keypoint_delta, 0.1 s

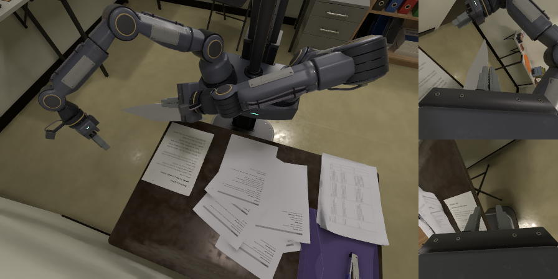R -405 702 372, 37 89 -27, -72 45 52, 31. L -145 535 435, -84 42 34, -8 -71 70, 2. Base. Camera 834, -1 87 49, 100 1 0

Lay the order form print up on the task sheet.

R500499500501501501501501501 L509536454500503496500497502 B500500500
